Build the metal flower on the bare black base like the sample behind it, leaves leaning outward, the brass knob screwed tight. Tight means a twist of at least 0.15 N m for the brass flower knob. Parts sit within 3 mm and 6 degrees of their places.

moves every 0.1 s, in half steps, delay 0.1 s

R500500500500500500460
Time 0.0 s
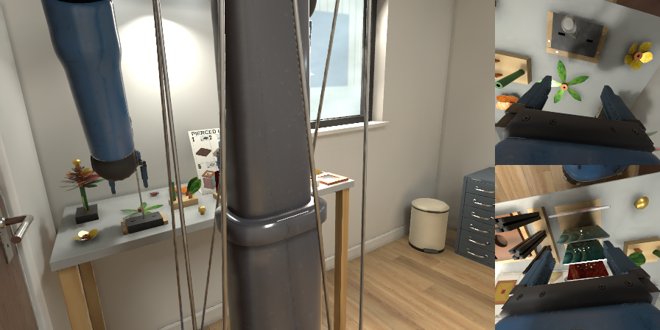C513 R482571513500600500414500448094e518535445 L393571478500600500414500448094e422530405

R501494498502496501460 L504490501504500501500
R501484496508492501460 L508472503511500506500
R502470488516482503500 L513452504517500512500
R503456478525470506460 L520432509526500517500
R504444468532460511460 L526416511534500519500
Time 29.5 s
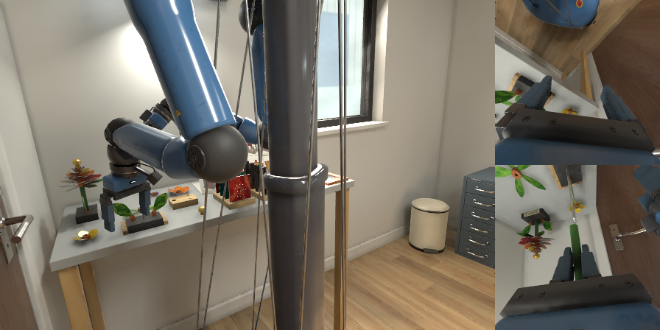C513 R407532463433568469543500410019e517530479 L418573416485598509449500414094e488520360

hold
R498500499
hold
hold
hold
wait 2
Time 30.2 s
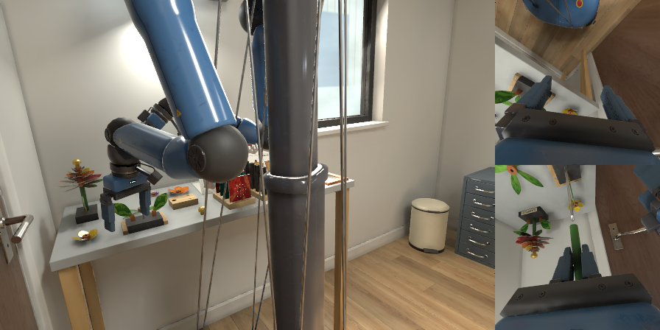C513 R406532462433567468543500410019e516530479 L418573416485598509449500414094e488520360

hold
R500508500
R500518500
R500518500
R502514501
hold
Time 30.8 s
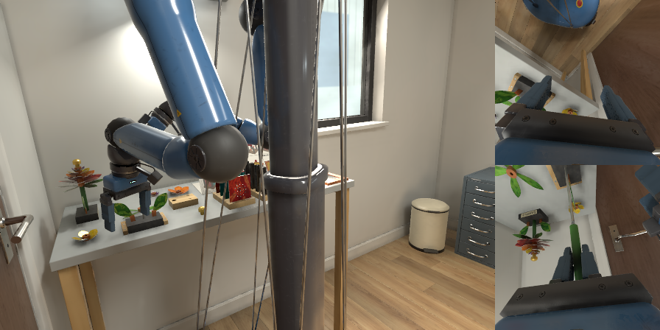C513 R406536462433567468543500410019e517530479 L418573416485598509449500414094e488520360

hold
hold
R500502500
R500506500
R502512501
R502514501
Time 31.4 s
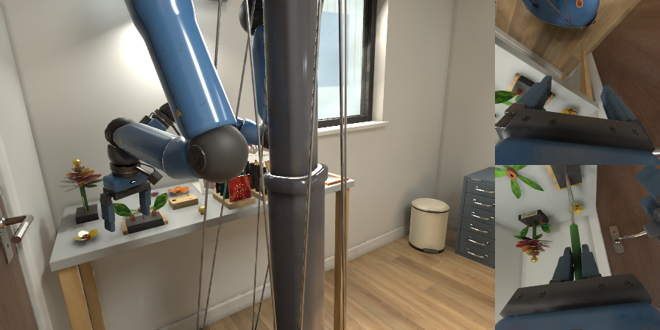C513 R406537462433567468543500410019e518530479 L418573416485598509449500414094e488520360

R500508500
hold
hold
R499518497502500494500
R496540499506500489500
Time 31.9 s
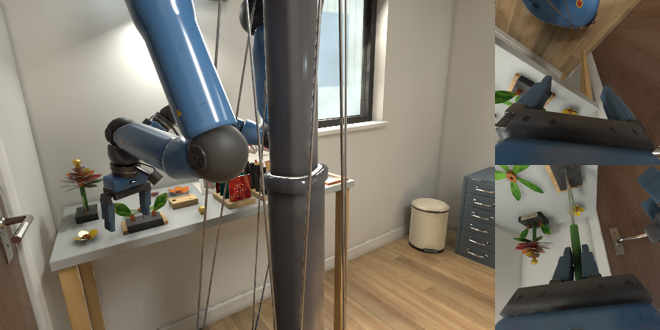C513 R406539462433567468543500410019e519530479 L418573416485598509449500414094e488520360

R496556499
R498564499
R502566501
R502568501
R502568501
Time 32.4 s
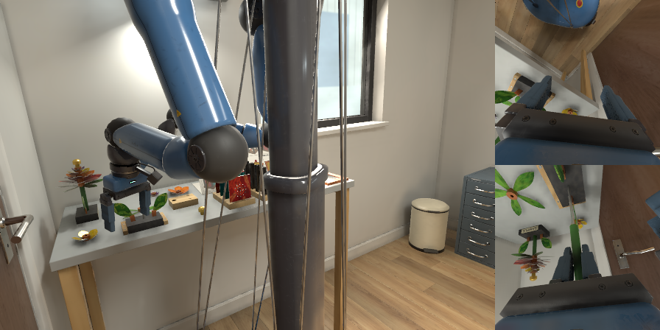C513 R405554461436571470543500410019e521530479 L418573416485598509449500414094e488520360

R502568501
R502568501
R501564503
R501550503
R502536501
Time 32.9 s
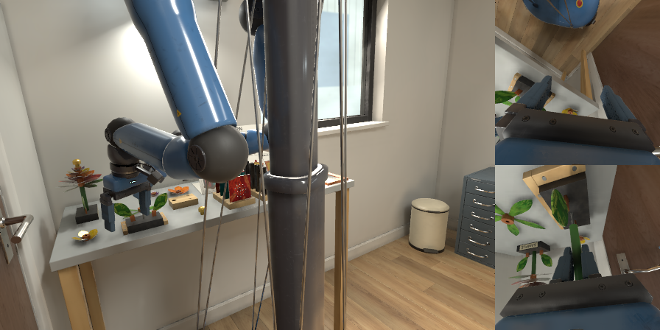C513 R405573461436571470543500410019e522529479 L418573416485598509449500414094e488520360

R502524501
R500514500
R502506501
hold
hold
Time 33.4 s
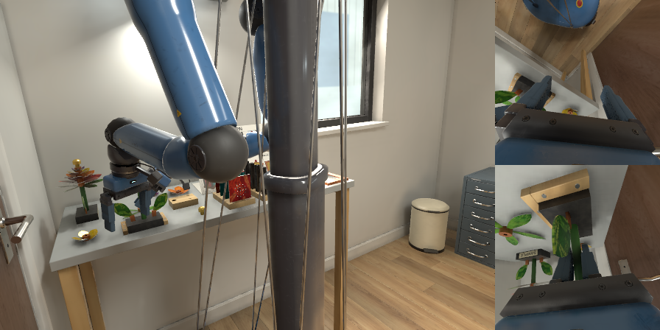C513 R405580461436571470543500410019e522529479 L418573416485598509449500414094e488520360

R499500502500500500515
hold
hold
hold
hold
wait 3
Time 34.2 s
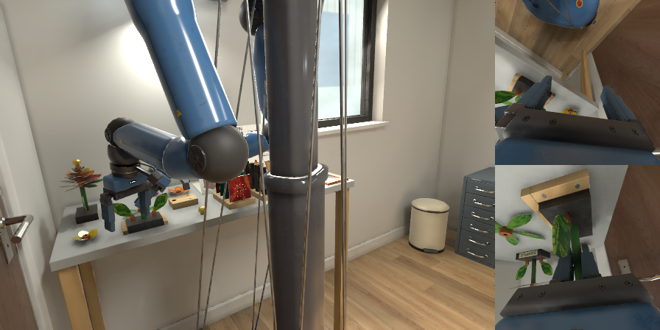C513 R405580461436571470543500410023e522529479 L418573416485598509449500414094e488520360

hold
hold
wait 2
R515484505
R529468514500500500496
R540456519
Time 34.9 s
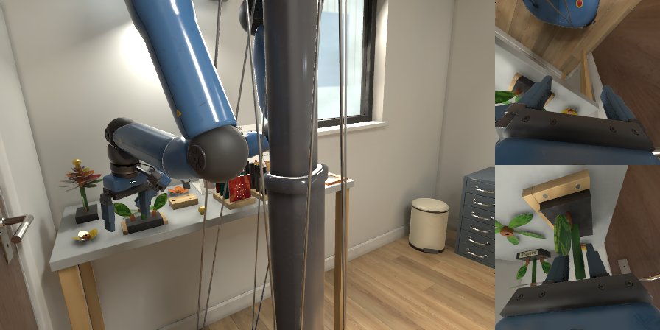C513 R406578462436571470543500410034e523529479 L418573416485598509449500414094e488520360

R541450524501500498500
R521454539503502492500
R493466554504506489500
R458490568505510485500
R433516577506512481500
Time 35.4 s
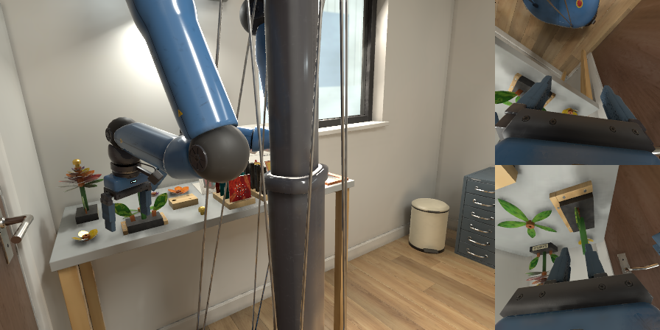C513 R413567472439574472541500409030e527529477 L419573416485598509449500414094e488520360

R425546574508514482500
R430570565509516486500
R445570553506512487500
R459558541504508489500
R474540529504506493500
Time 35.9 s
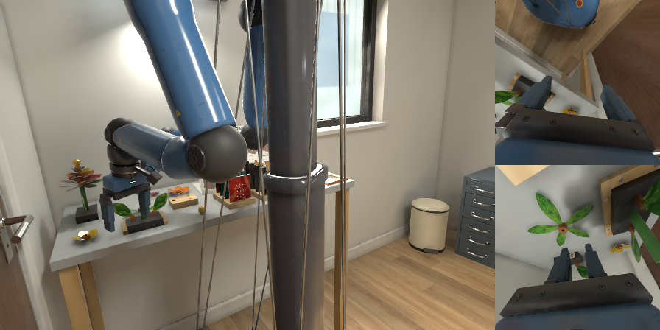C513 R394580490449584484530500405030e503530481 L418573416485598509449500414094e488520360

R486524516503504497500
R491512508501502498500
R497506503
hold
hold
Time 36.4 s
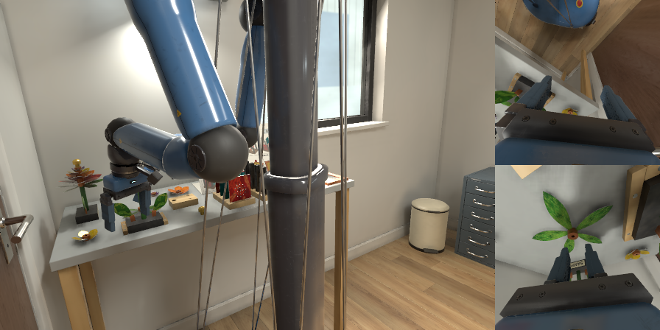C513 R390586495452587486527500404030e496529483 L418573416485598509449500414094e488520360

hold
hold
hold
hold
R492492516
